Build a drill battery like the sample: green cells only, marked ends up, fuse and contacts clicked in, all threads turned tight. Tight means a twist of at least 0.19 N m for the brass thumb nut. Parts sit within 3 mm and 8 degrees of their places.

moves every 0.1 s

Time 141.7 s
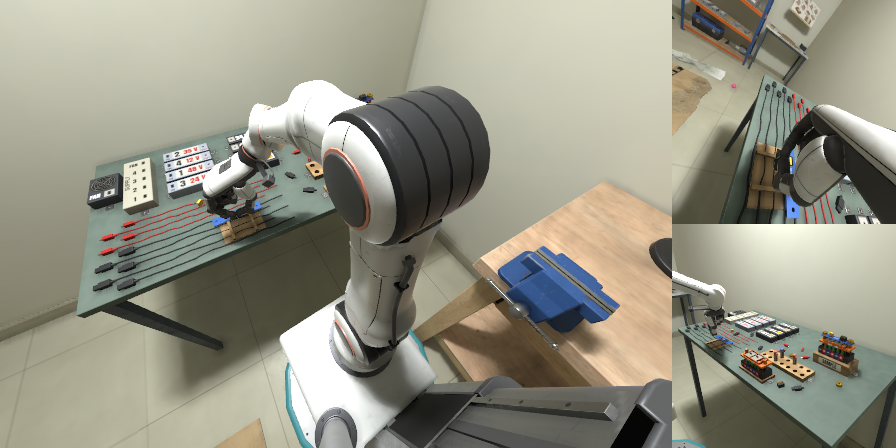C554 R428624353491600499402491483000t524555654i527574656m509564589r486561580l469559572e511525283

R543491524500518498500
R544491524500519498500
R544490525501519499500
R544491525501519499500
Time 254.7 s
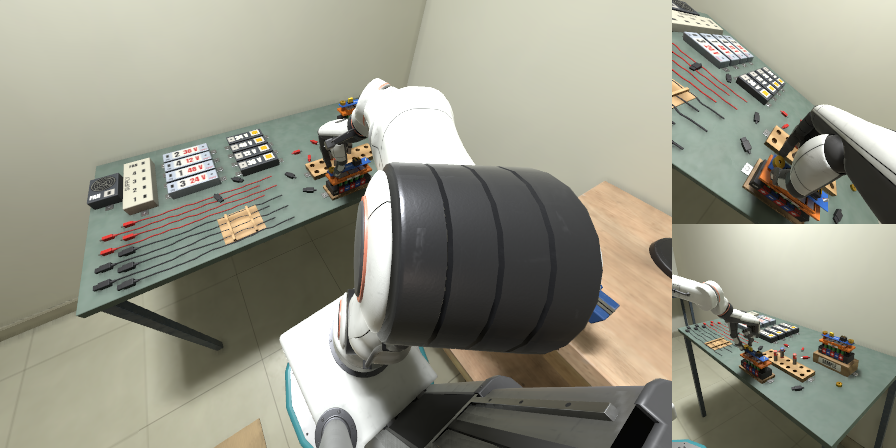C554 R497613392496600507446492584013t522542676i522589678m509563599r486559588l469558579e515525264

Rt492498500i508501500
Rt486504500i513497500
Rt484508500i515493500
Rt490509499i510492499
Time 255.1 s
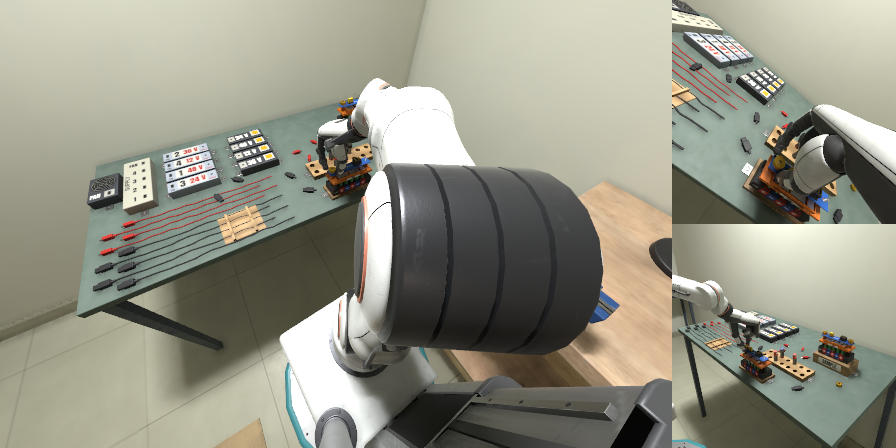C554 R497613392496600507446492584006t505547677i538585678m509563599r486559588l469558579e515525264

Rt499510499i502490498
Rt508513499i495487497
Rt511514498i492485496
Rt513508499i494489497
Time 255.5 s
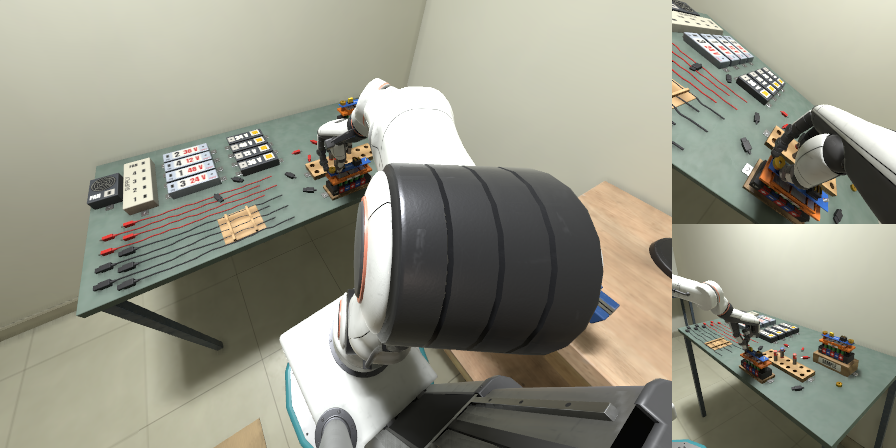C554 R497613392496600507446492584000t506554676i537579678m509563599r486559588l469558579e515525264

Ri494490496
Rt513509498i494489495
Rt513510497i494489495
Rt513511496i494488494
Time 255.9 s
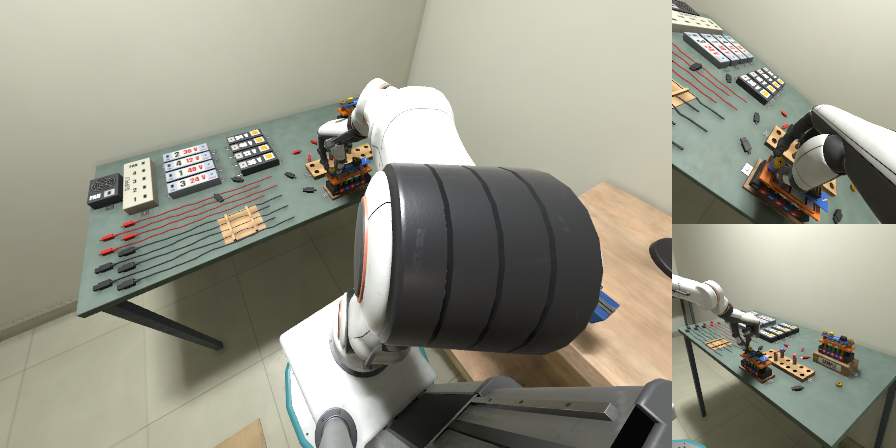C554 R497613392496600507446492584002t511550677i533583679m509563599r486559588l469558579e515525264

Rt513512495i494487494
Rt512513495i494486494
Rt511515495i495485495
Rt510516495
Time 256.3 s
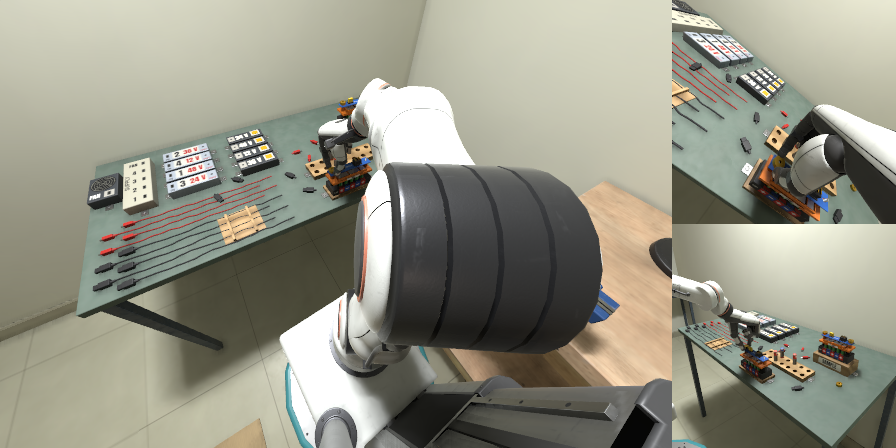C554 R497613392496600507446492584007t520546676i523586678m509563599r486559588l469558579e515525264

Rt502498500i498501500
Rt501495500i500504500
Rt499495500
Rt495497500i505502500
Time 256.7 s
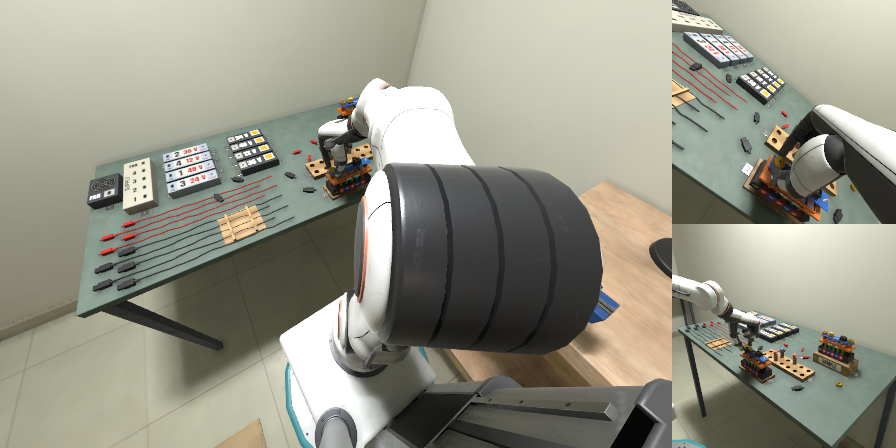C554 R497613392496600507446492584014t521541676i523589678m509563599r486559588l469558579e515525264

Rt488502500i511499500
Rt484506500i515495500
Rt486509500i512492500
Rt495509499i505491499
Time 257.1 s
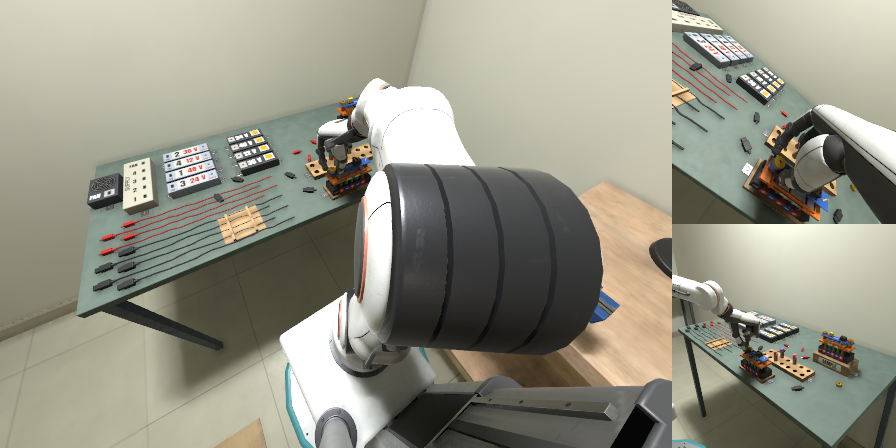C554 R497613392496600507446492584006t504546677i538585678m509563599r486559588l469558579e515525264

Rt505512499i497488497
Rt512514498i493486496
Rt513509499
Ri495490496
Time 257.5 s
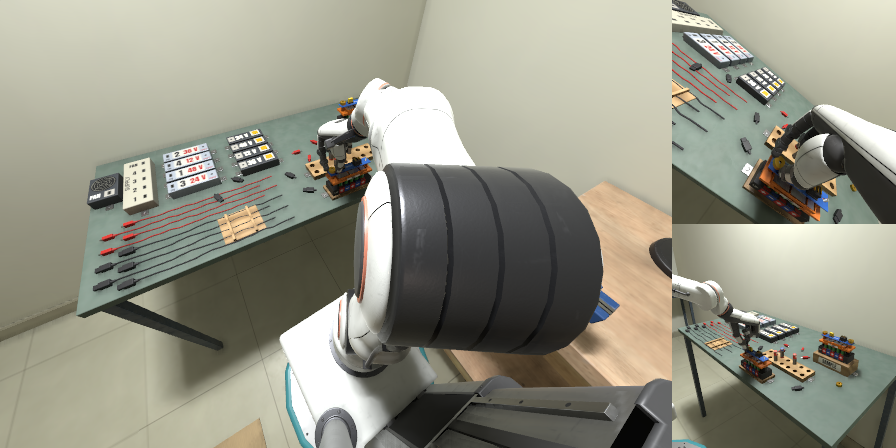C554 R497613392496600507446492584000t507553676i537580678m509563599r486559588l469558579e515525264

Rt513508498i495490495
Rt513509497i494489495
Rt513510497i493489495
Rt514511496i493488495
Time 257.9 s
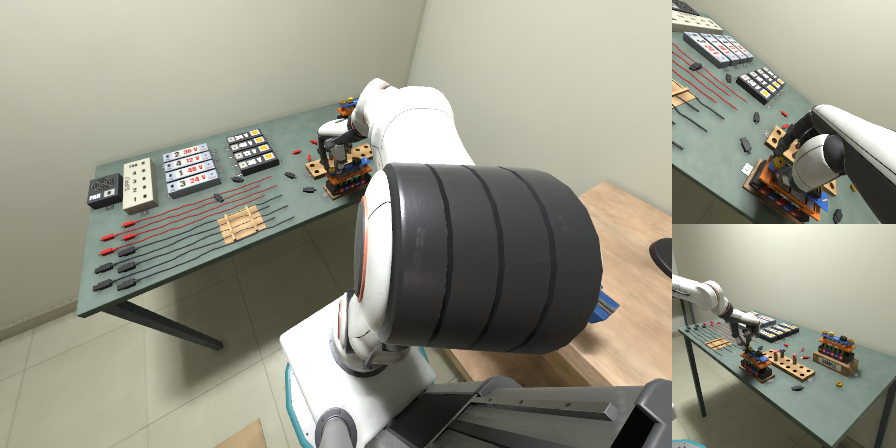C554 R497613392496600507446492584003t512549676i532583678m509563599r486559588l469558579e515525264

Rt513513496i493487495
Rt513514495i495486494
Ri497485495
Rt504499500i497500500
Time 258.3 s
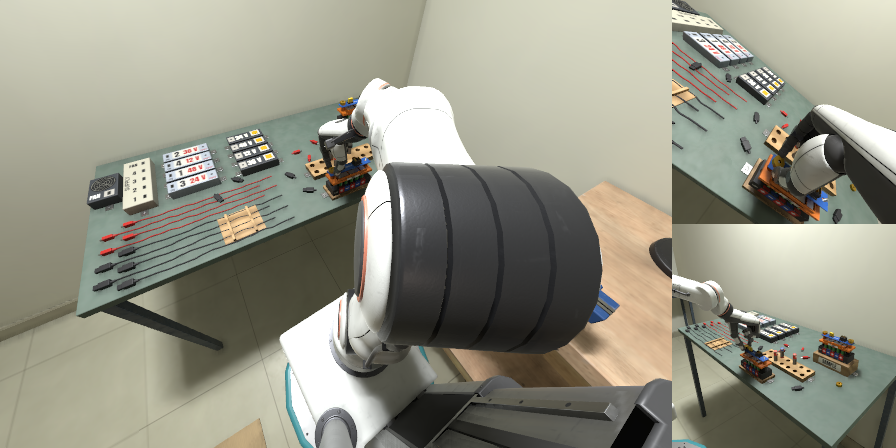C554 R497613392496600507446492584007t520547676i523586678m509563599r486559588l469558579e515525264

Rt502496500i499503500
Rt501494500i500504500
Rt498496499i503503499
Rt491500500i509500500
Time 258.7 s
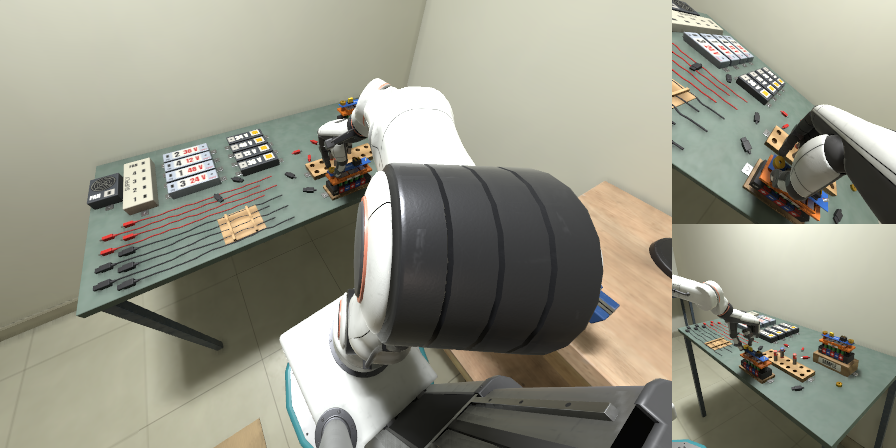C554 R497613392496600507446492584014t521541676i523590678m509563599r486559588l469558579e515525264

Rt485505500i514496500
Rt485509500i514492500
Rt491509500i508492499
Rt501511499i500490498
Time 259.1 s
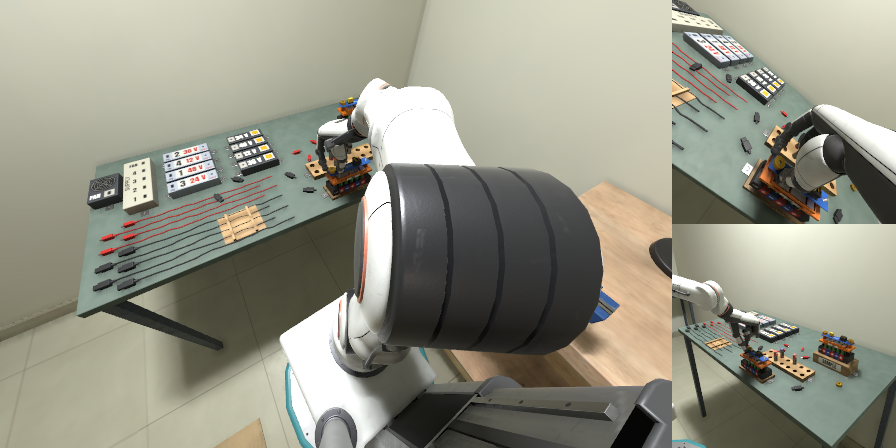C554 R497613392496600507446492584003t504549676i540583678m509563599r486559588l469558579e515525264

Rt509513498i494486496
Rt512514498i493485496
Rt513508500i494489497
Rt513508499i494490496
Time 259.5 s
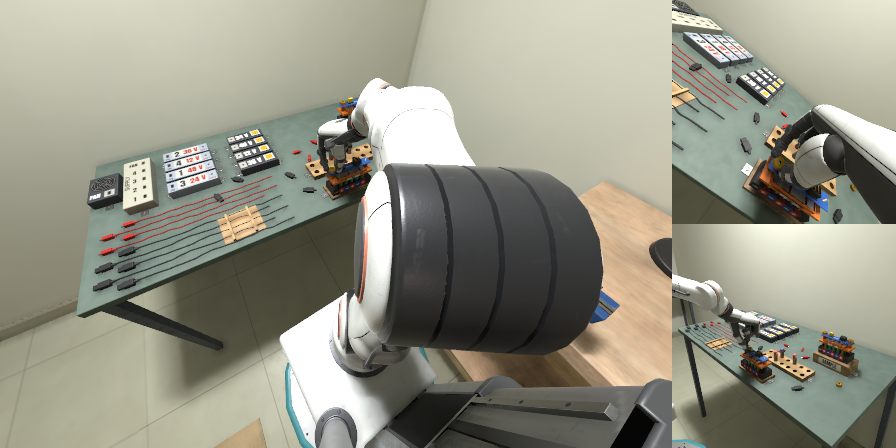C554 R497613392496600507446492584000t507553677i537579678m509563599r486559588l469558579e515525264

Rt513508498i493490495
Rt513509497i493489495
Rt514511496i493488495
Rt514512495i494487494
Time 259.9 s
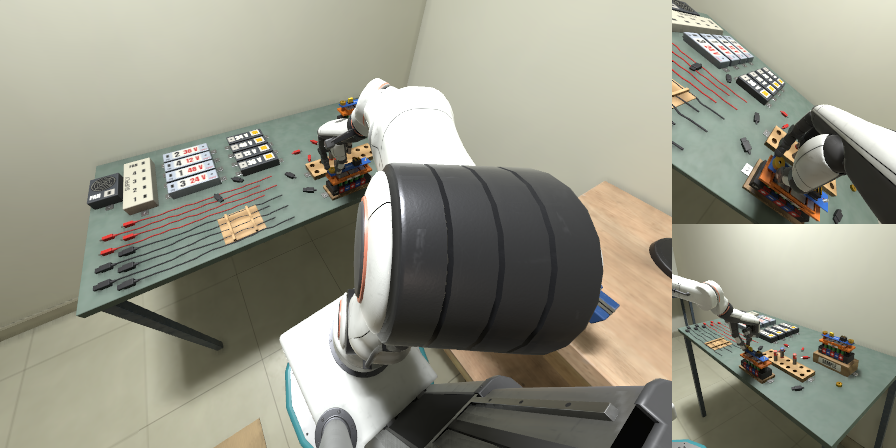C554 R497613392496600507446492584005t513548676i529584679m509563599r486559588l469558579e515525264

Rt514514495i495486494
Rt512515495i496485494
Rt509516495
Rt501498500i499501500
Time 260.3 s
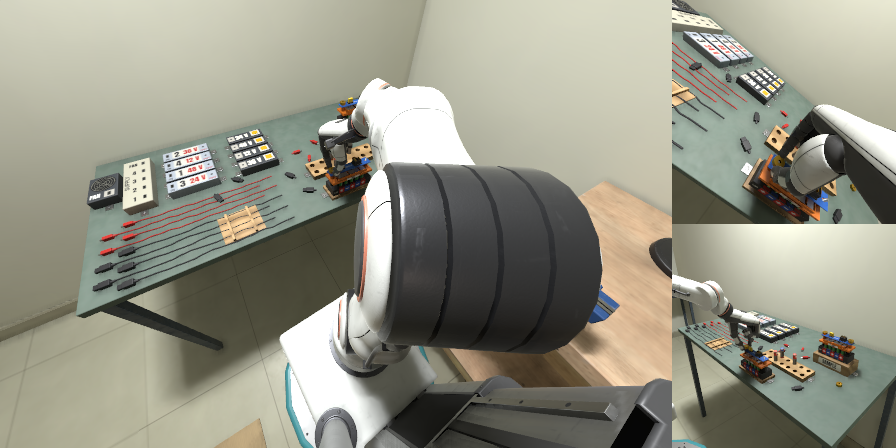C554 R497613392496600507446492584007t523546676i522586678m509563599r486559588l469558579e515525264

Rt499494500i500504500
Rt498495500i501504500
Rt493497500i506502500
Rt486503500i512498500
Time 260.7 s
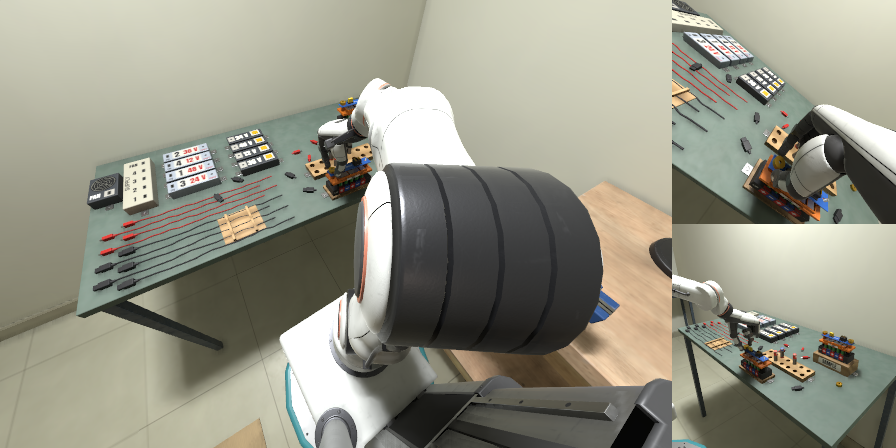C554 R497613392496600507446492584014t517541676i526590678m509563599r486559588l469558579e515525264

Rt484507500i515493500
Rt488509500i511492500
Rt497510499i503491499
Rt507513499i496488497
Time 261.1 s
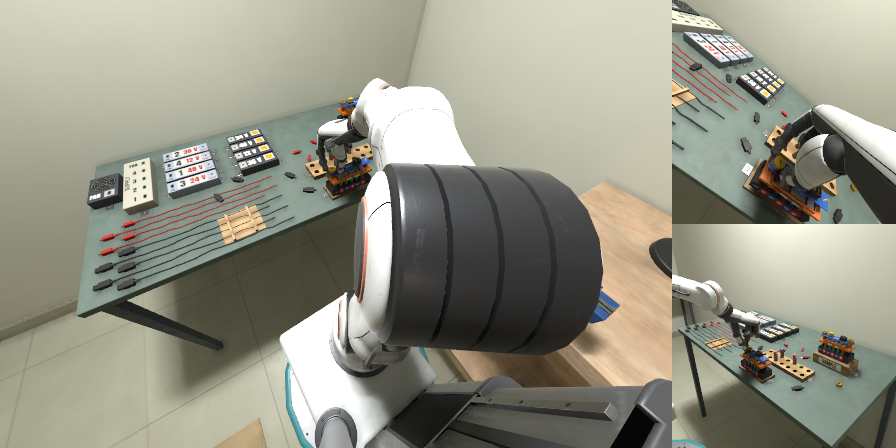C554 R497613392496600507446492584000t504552676i539580678m509563599r486559588l469558579e515525264

Rt512514498i493485495
Rt513508499i494489496
hold
Rt513508498i494489496
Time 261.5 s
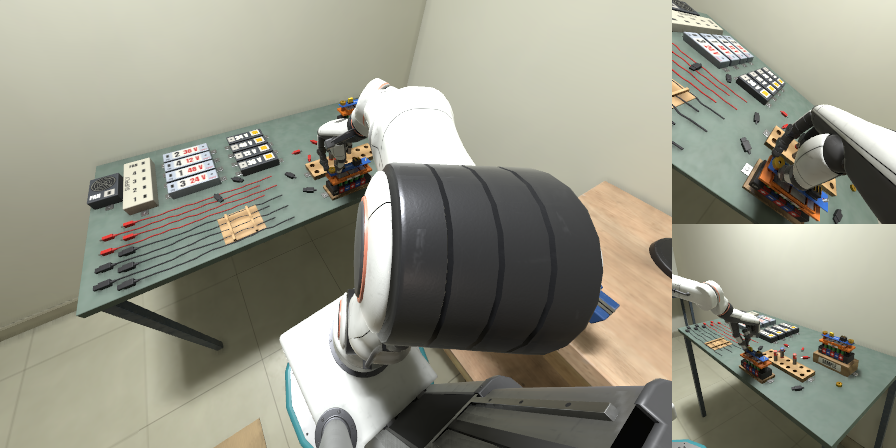C554 R497613392496600507446492584000t509551677i536581678m509563599r486559588l469558579e515525264

Rt513510497i494489495
Rt513511496i493488494
Rt513512495i493487494
Rt513513495i494486494
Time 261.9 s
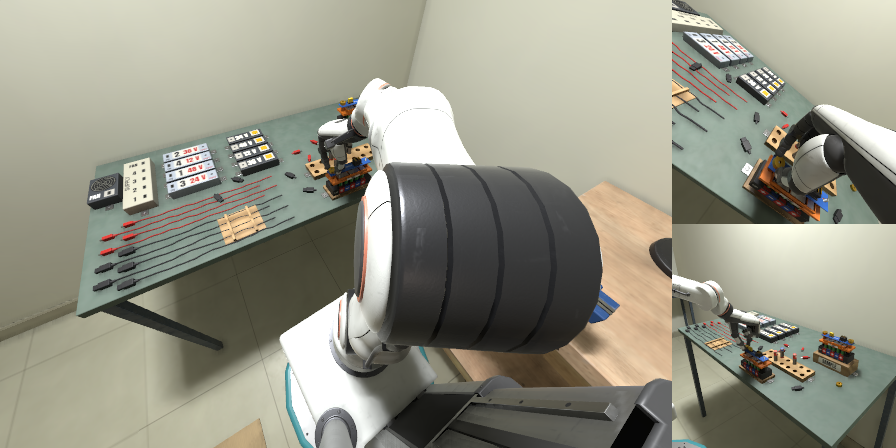C554 R497613392496600507446492584005t515547676i528585678m509563599r486559588l469558579e515525264

Rt512514495i496485495
Ri498485495
Rt503499500i497501500
Rt501496500i499503500
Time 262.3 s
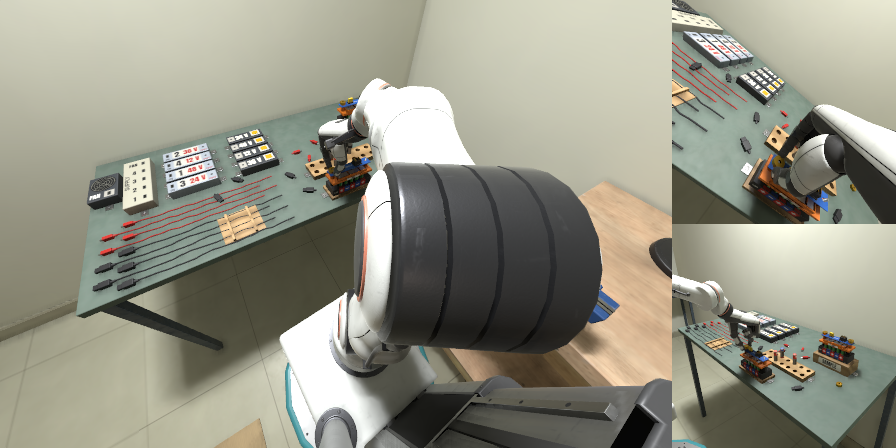C554 R497613392496600507446492584009t521545676i522587678m509563599r486559588l469558579e515525264

Rt501495500i500504500
Rt497497500i504503500
Rt490500500i510500500
Rt484505500i514495500
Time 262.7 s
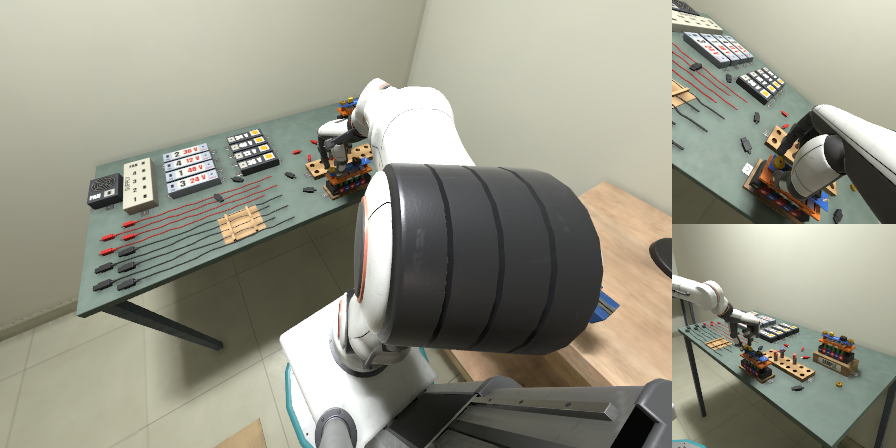C554 R497613392496600507446492584013t514542676i530590678m509563599r486559588l469558579e515525264

Rt485509500i513492500
Rt493509500i507491499
Rt503512499i499489498
Rt510514498i493486496
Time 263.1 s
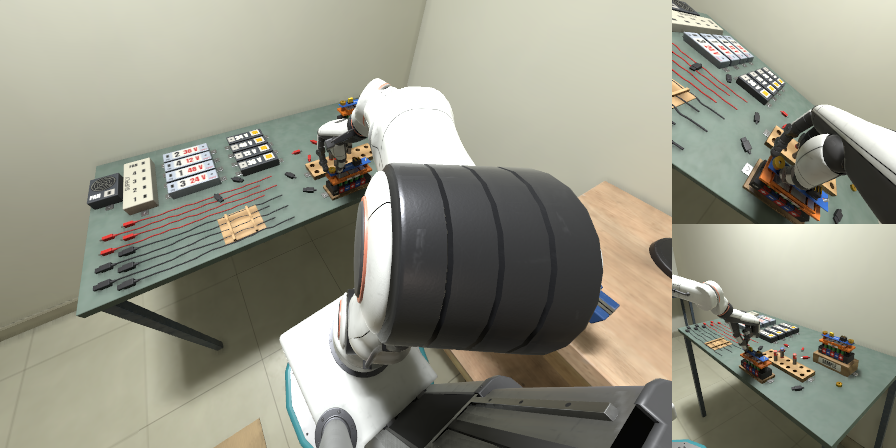C554 R497613392496600507446492584000t506553676i539579678m509563599r486559588l469558579e515525264

Rt511513497i492486495
Rt512508499i494490496
Rt513508499
Rt514509498i495490495
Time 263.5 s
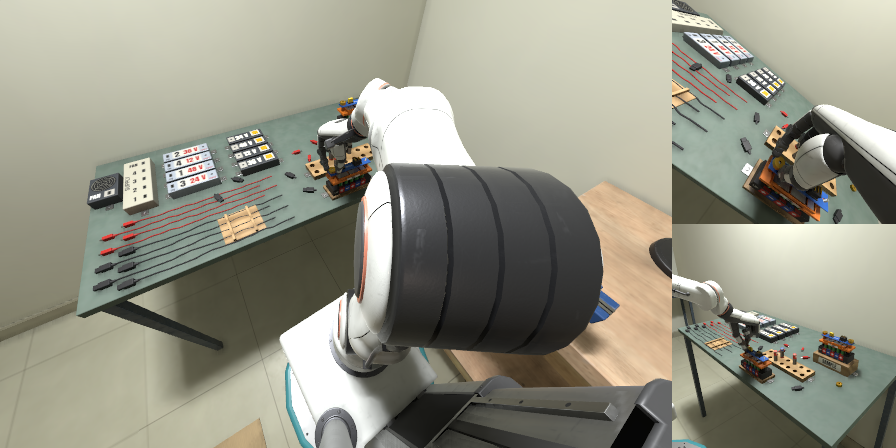C554 R497613392496600507446492584000t508552676i535581678m509563599r486559588l469558579e515525264

Rt514510497i494489495
Rt514511496i493488495
Rt514512495i494487494
Rt513514495i494486494
